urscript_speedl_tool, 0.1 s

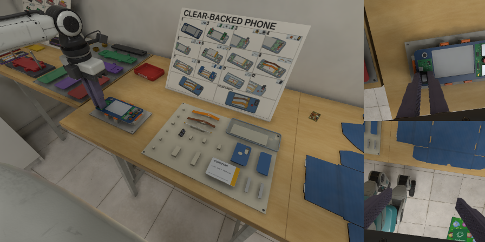R 367 88 -39, 0 100 0, 88 0 -47, 128. L -286 396 472, 0 100 0, 88 0 -47, 14. Base. Head 28 46. Camera 1286, 0 72 70, 100 0 0

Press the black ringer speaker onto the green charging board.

speedl(in_tool([0.000, 0.000, 0.000, 0.00, 0.00, 0.00]), a=5) # right
rq_move(0) # right
speedl(in_tool([-0.001, -0.001, -0.025, 0.00, 0.00, 0.00]), a=5) # left
rq_move(198) # left
set_base([0.000, 0.000, 0.00])
set_head([0.00, 0.00])
